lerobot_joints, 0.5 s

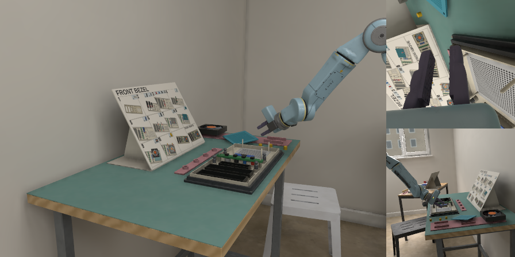R joints -5 33 -6 112 50 -27 -114, 678 -54 77, 77 -30 -57, -56 11 -82, 19. Torso joints 417. Base. Camera 363 1166 352, 45 -87 -21, -89 -46 0
{"j1.pos": -5.0, "j2.pos": 33.0, "j3.pos": -5.9, "j4.pos": 112.0, "j5.pos": 49.6, "j6.pos": -27.1, "j7.pos": -114.0, "grip.pos": 27, "t1.pos": 417.3, "forward.pos": 0.0, "left.pos": 0.0, "turn_left.pos": 0.0}

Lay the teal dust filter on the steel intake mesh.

{"j1.pos": -6.4, "j2.pos": 45.3, "j3.pos": -13.6, "j4.pos": 100.4, "j5.pos": 61.0, "j6.pos": -31.8, "j7.pos": -115.4, "grip.pos": 27, "t1.pos": 417.7, "forward.pos": 0.0, "left.pos": 0.0, "turn_left.pos": 0.0}
